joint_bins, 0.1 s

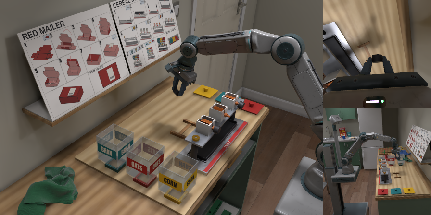R joints 13 36 22 73 -20 60 -64, 705 -15 232, 24 -7 -97, 94 -24 25, 31. Torso joints 481. Base. Camera 52 1110 967, 46 -71 -54, -82 -56 4

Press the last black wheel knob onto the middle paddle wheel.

139 116 130 148 143 115 136 48 128 128 128 128
